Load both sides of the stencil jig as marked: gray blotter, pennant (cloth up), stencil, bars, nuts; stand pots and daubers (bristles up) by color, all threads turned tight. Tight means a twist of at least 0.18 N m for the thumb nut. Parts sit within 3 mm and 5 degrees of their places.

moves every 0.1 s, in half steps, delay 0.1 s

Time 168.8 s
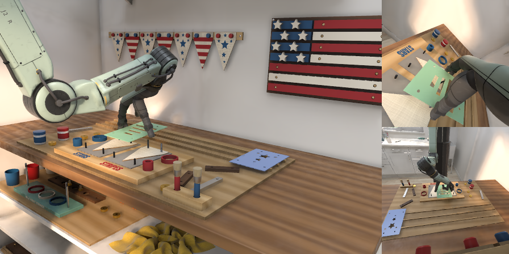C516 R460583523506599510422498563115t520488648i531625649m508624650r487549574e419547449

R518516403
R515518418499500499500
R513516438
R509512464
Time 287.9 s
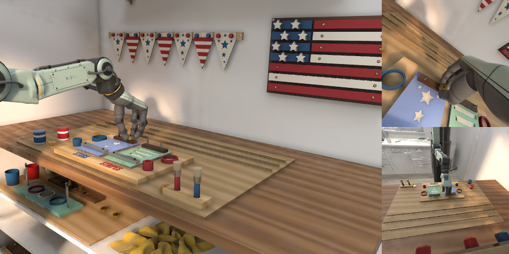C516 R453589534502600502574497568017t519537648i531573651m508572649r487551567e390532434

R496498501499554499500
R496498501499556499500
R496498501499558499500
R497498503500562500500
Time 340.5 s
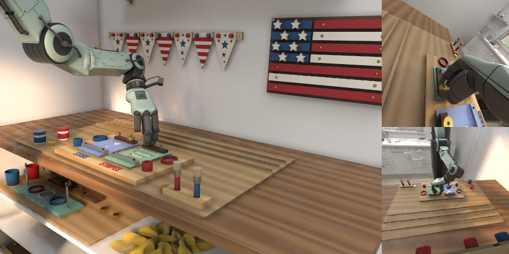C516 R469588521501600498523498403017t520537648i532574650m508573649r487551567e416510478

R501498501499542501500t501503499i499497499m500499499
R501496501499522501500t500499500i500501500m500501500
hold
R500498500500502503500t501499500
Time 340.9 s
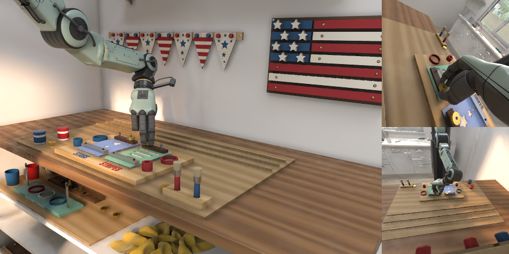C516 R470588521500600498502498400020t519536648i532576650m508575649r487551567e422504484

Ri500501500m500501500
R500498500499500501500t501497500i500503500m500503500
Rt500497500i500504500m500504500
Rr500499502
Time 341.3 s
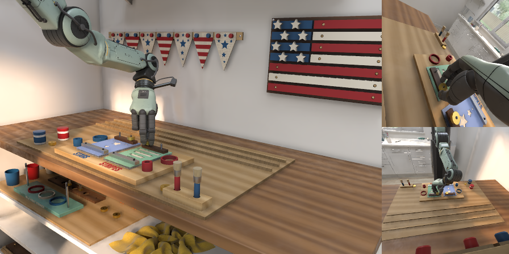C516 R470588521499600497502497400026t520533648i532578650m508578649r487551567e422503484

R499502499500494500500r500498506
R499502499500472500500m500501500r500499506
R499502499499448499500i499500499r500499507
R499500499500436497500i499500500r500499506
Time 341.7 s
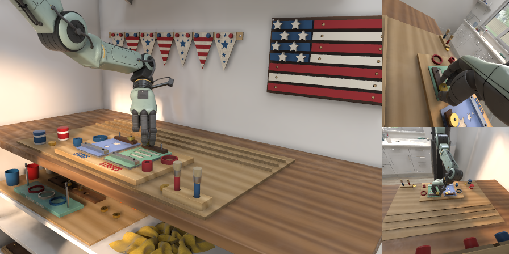C516 R470588521500600497522497403028t519532648i531580650m508580649r487550574e417509480

R499500499501430499500r500499505
R499502499500426500500
R499502499499422499500
R499500499501418499500
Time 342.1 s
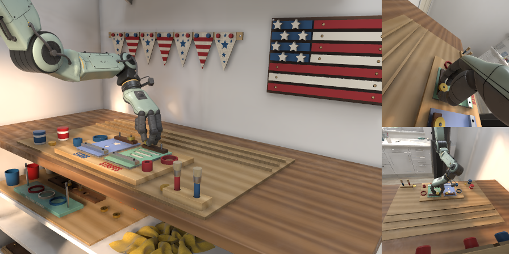C516 R470588521501600497570497429028t519532648i531580650m508580649r487549579e405522465

R499500499501414499500
R499500499501416499500
R499500499501420499500
R499502499501426499500
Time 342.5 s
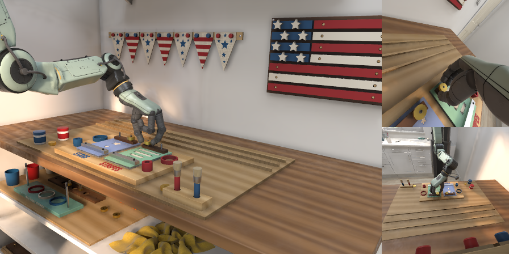C516 R469588520503600499599497484028t519532648i531580650m508580649r487549579e396530446

R500502497501432499500
R501500499503436500500
R500500500503440500500
R500500500503444500500
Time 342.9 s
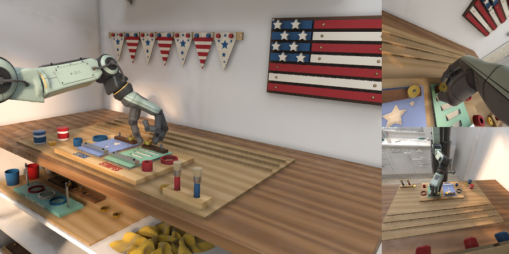C516 R469588520503600500594497533028t519532648i531580650m508580649r487549579e392532434

R501500499501446501500
R501500499501448501500
R501500499503450500500
R501500499501452499500
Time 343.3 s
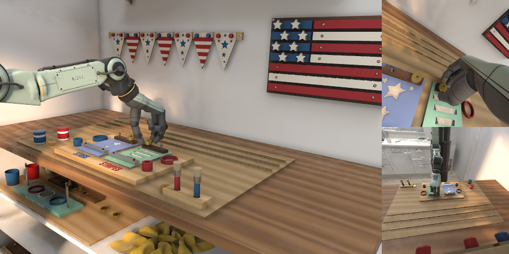C516 R469588520502600502574497567028t519532648i531580650m508580649r487549579e391533431

R500500500500450500500
R501500501500450500500
R503500500500450500500
R501502499499446501500
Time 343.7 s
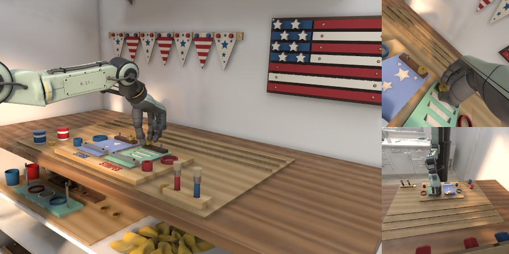C516 R469588520502600503544497590028t519532648i531580650m508580649r487549579e395532432

R501500499500442503500
R501500499501442501500
R503500500500436500500
R503500500499430501500
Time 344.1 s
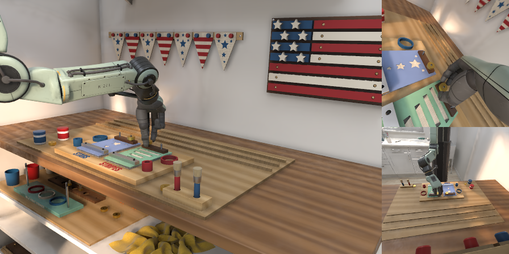C516 R470588520501600503499497600028t519532648i531580650m508580649r487549579e405530437

R503500500499426501500
R501500501499420501500
R501500501499414501500
R501498501499416501500
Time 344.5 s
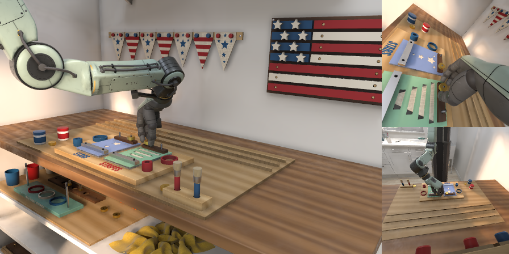C516 R470588520499600503442497582028t519532648i531580650m508580649r487549579e422522448

R500498500499422501500
R500500500497428500500t500501501i500496500m500499501
R500500500497436500500t500503501i500494500m500496501
R500498500499444501500t500504500i500493499m500495500
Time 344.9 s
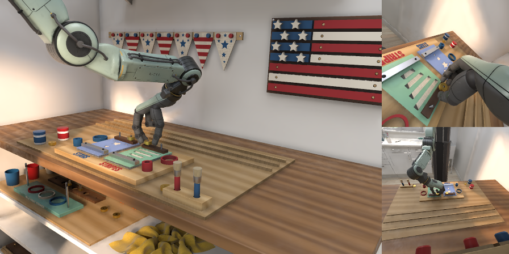C516 R470588520498600502408497540025t519533649i531576650m508578650r487549579e436510462

R500500500500448500500t500506500i500493500m500494500
R500500500499456499500t500505500i500499500m500499500
R500500500499476499500t500503499i499498499m500499499
R500500500499500499500t500509497i499495498m500496498r500500498
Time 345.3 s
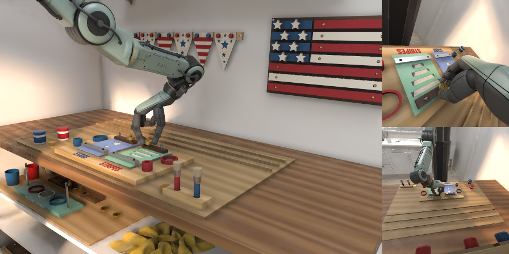C516 R470588520497600501401497510020t520536649i531575651m508576650r487549579e442500471

R500500500499526501500t501514495i499491497m500493497r500500496
R500500500500546500500t501514496m500493497
R500498500500554500500t501514496i498491497m500492497r500500497
R499498499500558500500r500500497
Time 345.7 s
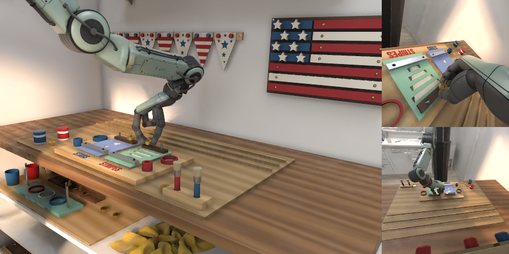C516 R470588520497600501408497538017t519538648i531573650m508575650r487549575e436509462

R500500500501566499500t502514496r500500497
R500500500501572499500r500501497
R499498499501578499500r500501497
R499500499501584499500r500501497
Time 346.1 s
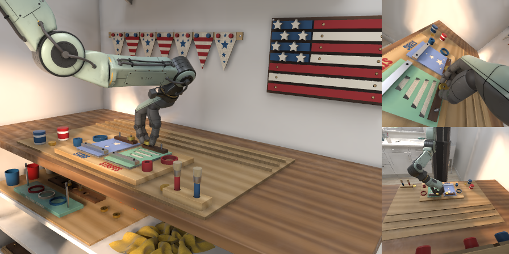C516 R470588520499600502440498580017t519537648i531573650m508575650r487550571e423522449

R500500500501584501500t503514496r500501497
R500498500500578500500
R499500499501574499500r500501498
R499500499501568499500
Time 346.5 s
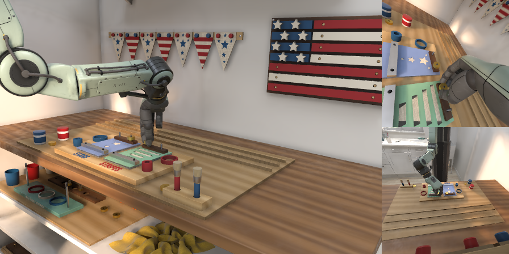C516 R470588520500600503497497600017t519537648i531573650m508575650r487551568e406530438

R500498500501562499500
R500500500500558500500
R499500501500556500500
R499500501499554499500
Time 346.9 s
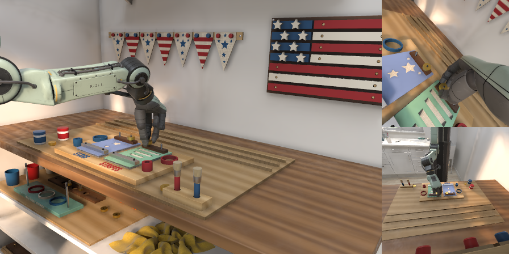C516 R470588520501600503541497591017t519537648i531572650m508574650r487551567e396532433

R499500499499552499500
R500498500501552499500
R500498500501550499500
R500498500500550500500
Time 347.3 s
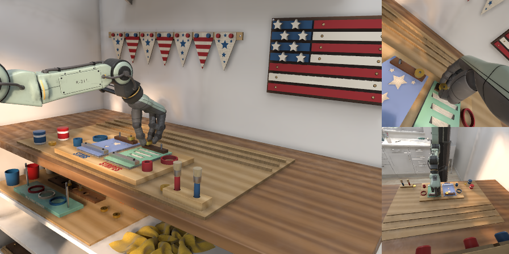C516 R469588520502600502573497568017t519537648i531573650m508574650r487551567e392533431

R500500500500550500500
R500500500500550500500
R500498500500552500500
R500498500499558499500
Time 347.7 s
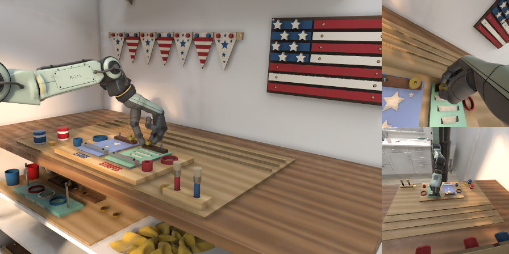C516 R469588520503600502593497536017t519537648i531573650m508574650r487551567e392532434

R500500500497560500500
R500500500499562501500
R500498500500570500500
R501498501500576500500
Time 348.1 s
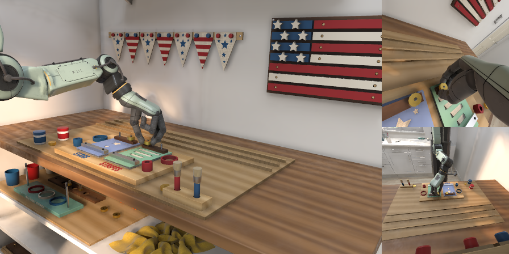C516 R469588520503600500599497487017t520537648i531573650m508574650r487551567e396530444

R500500503500580500500
R500498503499582501500
R501498501499584501500
R501498501499582501500
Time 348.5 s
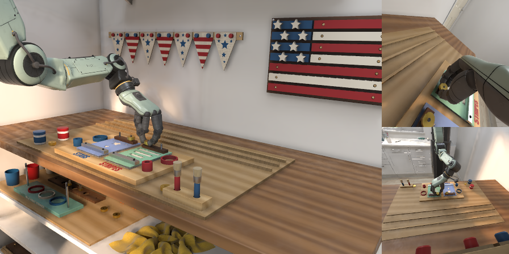C516 R469589521503600498573497432017t519537648i531572650m508574650r487551567e404523463

R501498501499580501500
R501498501500574503500
R501498501501568501500t504515496i499493498r500501500
R501498501501564501500t503513497i499494498m499494498
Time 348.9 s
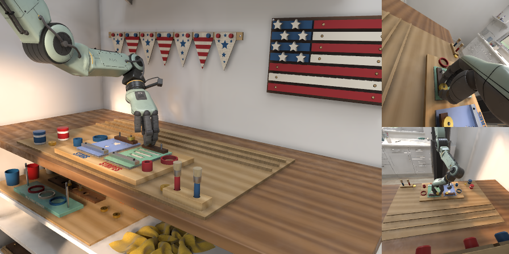C516 R470589521502600497525497403017t519537648i531572650m508574650r487551567e416510479

R500498500500546503500t501505499i499497499m500497499r499500500
R501498499500526503500t499500500i499500500m501500500r500499500
R500498500t500499500i500501500m500501500
R500498500500504500500
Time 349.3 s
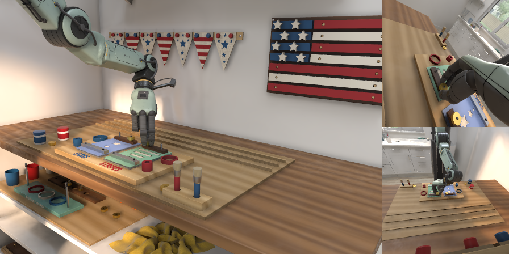C516 R470588521500600497502497400020t518535649i531574650m509576650r486551567e422503484

Rt501499500i500501500m500501500
Rt500498500i500502500m500502500
Rt500496499i500504499m500504499
Rt500498500i500503500
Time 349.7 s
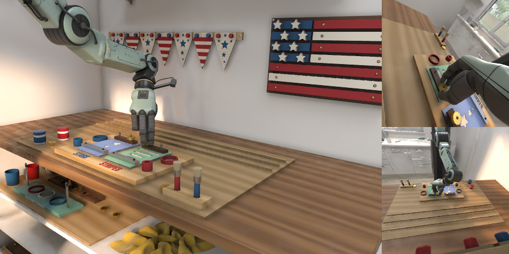C516 R470588521500600496501496400025t519533649i531576650m508578650r487551567e422502485

Ri500504500m500502500r500499505
R500500500501490501500r500499506
R500502500501466501500r500499506
R497502500501448499500r500499506
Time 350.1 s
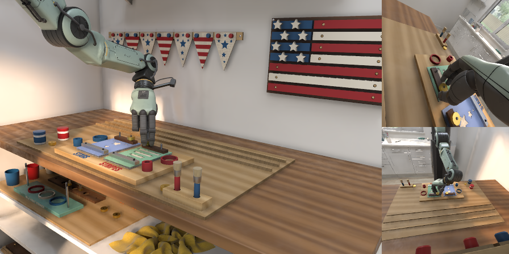C516 R470588521500600497512497401029t519532649i531580650m508580650r487550573e420506482

R497500500501440499500r500499506
R499500499501434499500
R499500499501428499500t501500500
R499502499501422499500r500500501
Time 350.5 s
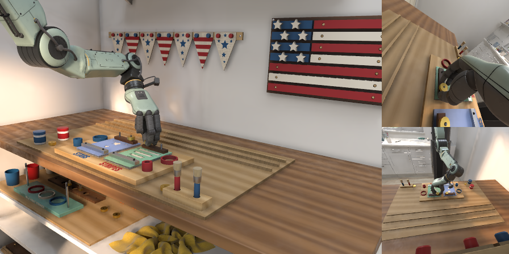C516 R470588521501600498558498419029t519532649i531580650m508580650r487549579e408519469

R499502499501416499500
R497500497500414497500
R499500499500418497500
R499502499501420499500
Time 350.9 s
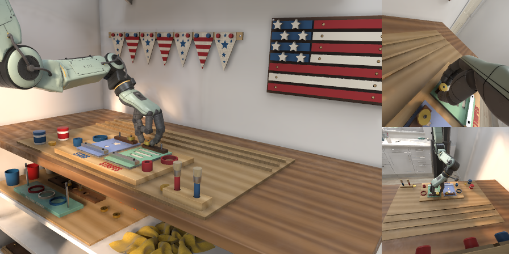C516 R469588520503600499595497469029t520532649i531580650m508580650r487549579e398529450

R500502500503424500500
R501500499501432499500
R500500500501436499500
R500502500503440500500
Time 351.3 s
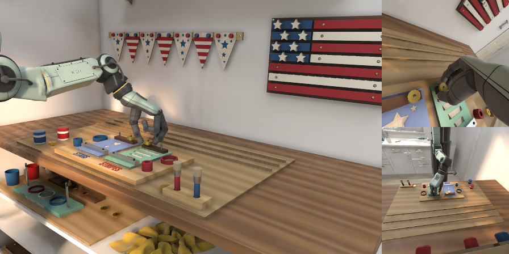C516 R469588520503600500597497523029t520532649i531580650m508580650r487549579e393532436

R500500500503444500500
R500500500503448500500
R501502499503450500500
R501502499501450501500
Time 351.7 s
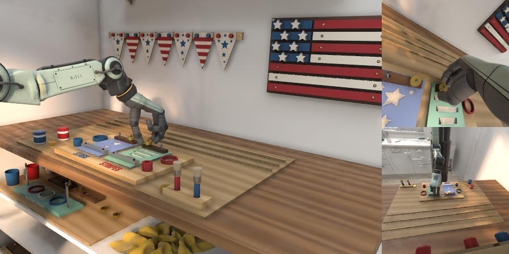C516 R469588520503600502580497560029t520532649i531580650m508580650r487549579e391533431

R501500499500450500500
R503498500501450499500
R501500501501450499500
R500500500500450500500
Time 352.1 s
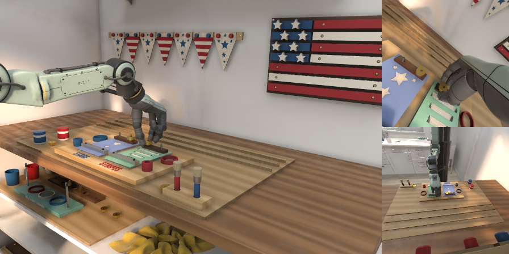C516 R470588520502600503552496585029t520532649i531580650m508580650r487549579e394532431

R500502497499446501500
R503500500500442500500
R503500500501442501500
R503500500500436500500
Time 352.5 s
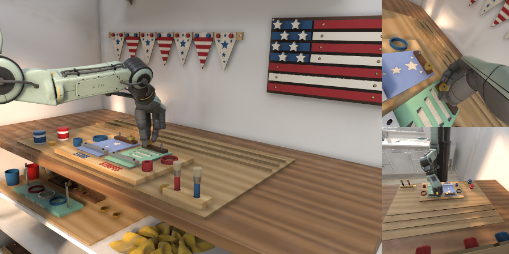C516 R470588520501600504512496599029t520532649i531580650m508580650r487549579e402531436

R501500499499430501500
R501500499499426501500
R503500500499420501500
R501500501499414501500
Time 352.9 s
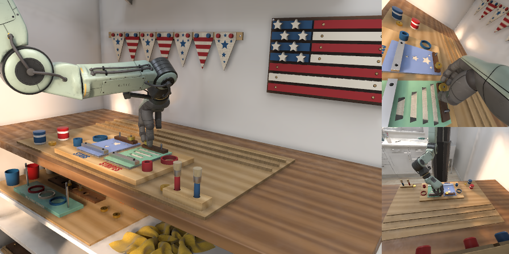C516 R470588520499600504457496590029t520532649i531580650m508580650r487549579e417525445

R501498501499416499500
R500498500499422499500
R500500500497426500500t500502500i500498500m500498500
R500500500497436500500t500505500i500495500m500495500
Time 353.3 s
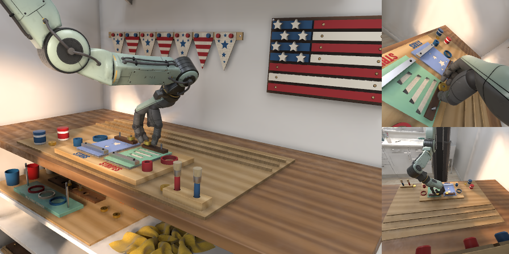C516 R470588520498600503414497550028t520533649i531580650m508580650r487549579e433513458

R500498500497444500500t500505500m500495500
R500500500497448500500t500505500i500495500m500495500
R500500503497456500500t499500500i499500500m500495500
R500500500499476501500t500501500i499499500m500499500
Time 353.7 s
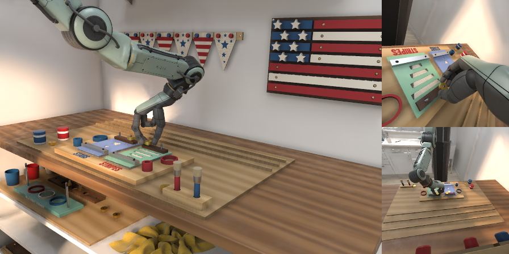C516 R470589521497600501401497513019t520537649i531576650m508574650r487549579e441501470

R500500500500500500500t500507498i499496499m500498499r500500499
R500500497500526500500t501513496i499493498m500497498r500500496
R500500497500546500500m500496498
R499498499500556500500t502512497i499493498m500495498r500500496
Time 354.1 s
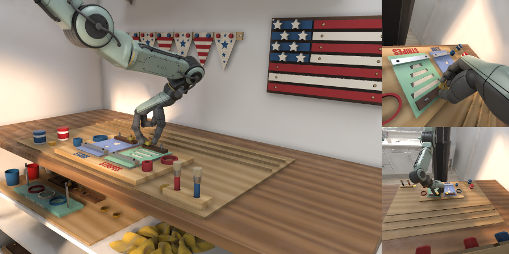C516 R470589520497600501404497528017t519538648i531575650m508574650r487549576e439506465

R499498499500562500500t502513497i499493498m500494498r500500497
R499500499500568500500t503514496i499492498m499494497r500500497
R499500499500574500500r500501497
R499500499500580500500r500501497
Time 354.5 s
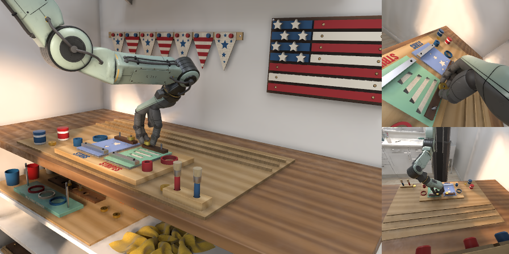C516 R470589520498600502430497571017t519538648i531575650m507573649r487549572e427519452

R497500500503584500500m500495498r500501497
R497498500501584499500
R497498500501580499500r500501498
R497500500501574499500
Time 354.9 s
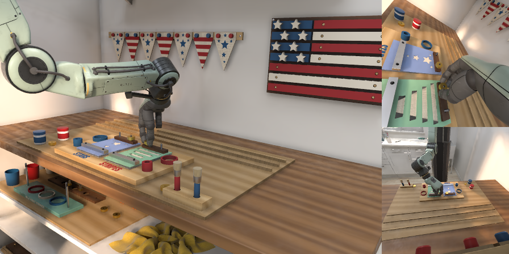C516 R470589520499600503484497599017t519538648i531575650m508573649r487550569e410528440

R497498500501568499500r500501498
R499498501501564499500
R499498501501560499500
R497498503501556499500
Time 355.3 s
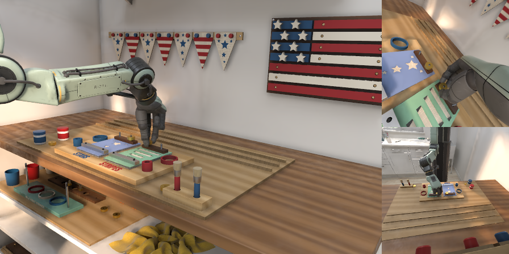C516 R470589520501600503532497595016t519538648i531575650m508573649r487551567e397532433

R497500503500554500500
R499500501500552500500
R500498503501550499500
R500498503501550499500
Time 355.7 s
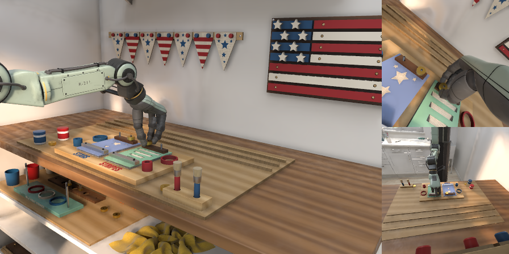C516 R470589520501600503566497575016t519538648i531575650m508573649r487551567e392533431

R500498503499550499500
R499498504499550499500
R500498503500550500500
R500498503500552500500
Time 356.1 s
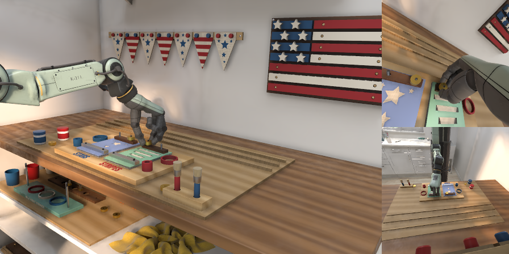C516 R469589520502600502589497545016t519538648i531575650m508573649r487551567e391533432

R500498503499558499500
R500498503499560499500
R501498504500564500500
R501498504499570501500
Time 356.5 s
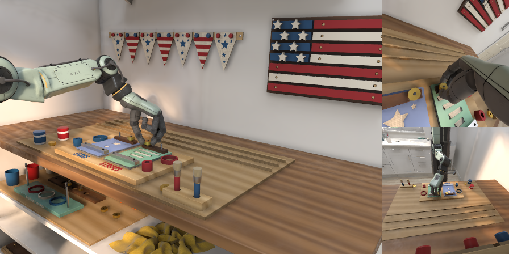C516 R469589520503600501600497501016t519538648i531575650m508573649r487551567e394531440

R501498504499576501500
R501498504497580500500
R501498504497584500500
R503498503499586501500
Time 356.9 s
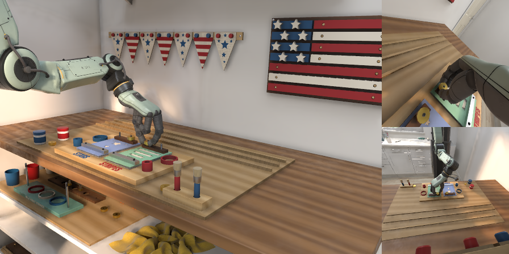C516 R469589520503600499583497445016t519538648i531575650m508573649r487551567e401526457

R503498503499584501500
R503498503499580501500
R504498501499574501500
R504498501499568501500
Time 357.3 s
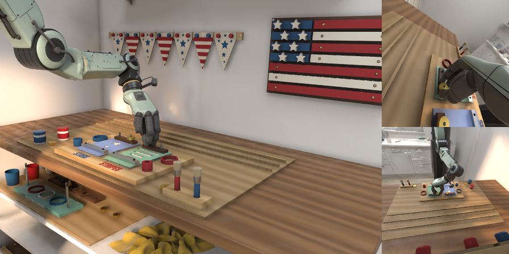C516 R469589521502600498537498407016t519538648i531575650m508573649r487551567e412514475

R503496500499564501500t504512497i498493498m500496499
R503496500499548501500t502505499i499497499m500498499
R503498500500528503500t499500500i501500500m500500499
R503498500501512501500t499500500i500501500m500501500
